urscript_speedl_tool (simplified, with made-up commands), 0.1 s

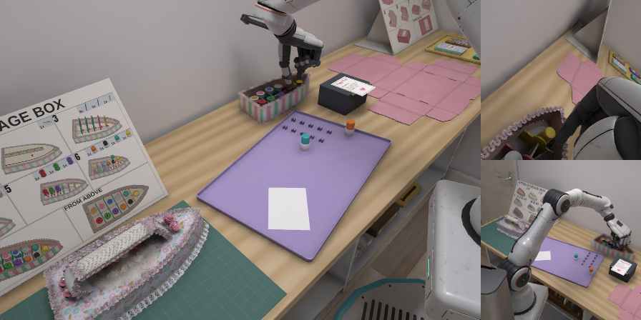R 152 483 1005, 2 100 4, 70 -4 71, 15, tips 21 41 176, 21 93 178, 9 62 105, -14 57 94, -31 56 84. Base. Camera 570, -3 64 77, 100 5 0

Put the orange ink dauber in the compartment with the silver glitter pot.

speedl(in_tool([0.000, 0.000, 0.000, 0.00, 0.00, 0.00]), a=5)
rq_move(226)
set_thumb([0.000, 0.000, 0.000])
set_index([0.000, 0.000, 0.000])
set_middle([0.000, 0.000, 0.000])
set_ring([0.000, 0.000, 0.000])
set_little([0.000, 0.000, 0.000])
set_base([0.000, 0.000, 0.00])
